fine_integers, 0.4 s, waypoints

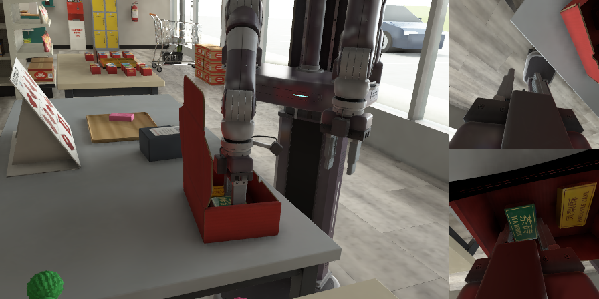R 501 92 48, 1 1 -100, -64 -77 -1, 50. L 350 271 141, 0 0 -100, 1 -100 0, 40. Base. Camera 1186 529 472, -78 -53 -34, -58 82 4
50103,9226,4806,-29423,10715,-87,4972,35041,27142,14096,-31385,-88,16,4016,0,0,0

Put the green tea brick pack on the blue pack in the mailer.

50198,9223,4752,-29496,10739,-144,6472,35050,27144,14091,-31376,-69,208,4016,7,-8,2
